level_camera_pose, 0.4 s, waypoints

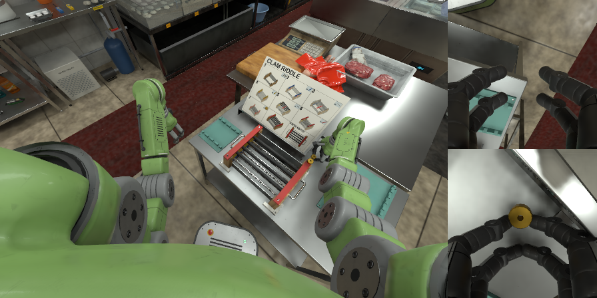R 504 777 403, -1 100 1, 1 -1 100, 15, tips 19 -17 146, 18 14 145, -18 5 142, -18 -6 142. L -234 611 421, 1 100 2, -89 0 45, 35, tips 18 26 147, 18 -25 146, -18 -26 147, -18 26 147. Base. Head 13 60. Camera 784, 0 87 50, 100 0 0
R626694351499600501501499600015t500500500i500500500m500500500r500500500 L442653355501600502411500545035t500500500i500500500m500500500r500500500 B500500500 E500500

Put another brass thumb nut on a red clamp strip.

R626694350500600500500500600000t500515494i500482493m500491497r500508497 Lt500499500 E499499
